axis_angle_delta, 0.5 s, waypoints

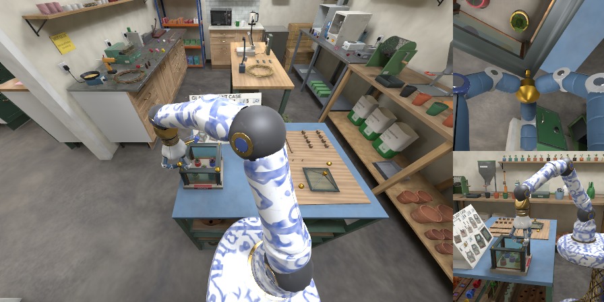R 399 347 1079, 0 0 -100, -100 3 0, 19, tips 0 -18 132, 15 8 132, -15 9 132. Base. Head 0 49. Camera 19 152 1605, 66 0 -75, 0 -100 0

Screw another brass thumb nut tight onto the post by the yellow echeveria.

position: 0.0 0.1 -1.2; rotation: 0.25 0.01 0.97 1.5; gripper: 0.5; thumb: 0.0 0.3 -0.1; index: -0.5 -0.1 -0.2; middle: 0.7 -0.4 -0.4
head: -0.1 0.0
